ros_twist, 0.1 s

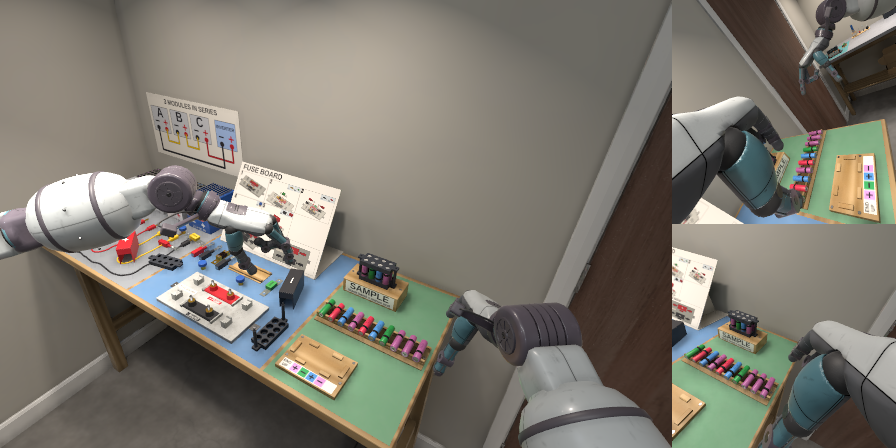R 717 -221 1063, 3 38 -92, 98 15 9, 85, tips 21 -14 152, 22 129 153, 8 54 93. L 646 173 1127, 22 -25 -94, -53 78 -33, 43, tips 22 -15 153, 21 -101 154, 8 -54 93. Base. Camera 144 -287 1622, 75 44 -50, 52 -85 4

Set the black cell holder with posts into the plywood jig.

right_twist: {linear: {x: 0.000, y: 0.000, z: 0.000}, angular: {x: 0.00, y: 0.00, z: 0.00}}
right_gripper: {position: 0.085}
right_thumb: {thumb_x: 0.000, thumb_y: 0.000, thumb_z: 0.000}
right_index: {index_x: 0.000, index_y: 0.000, index_z: 0.000}
right_middle: {middle_x: 0.000, middle_y: 0.000, middle_z: 0.000}
left_twist: {linear: {x: -0.004, y: 0.041, z: -0.102}, angular: {x: 0.38, y: -0.20, z: -0.54}}
left_gripper: {position: 0.043}
left_thumb: {thumb_x: 0.000, thumb_y: 0.000, thumb_z: 0.000}
left_index: {index_x: 0.000, index_y: 0.000, index_z: 0.000}
left_middle: {middle_x: 0.000, middle_y: 0.000, middle_z: 0.000}
cmd_vel: {linear: {x: 0.000, y: 0.000}, angular: {z: 0.00}}
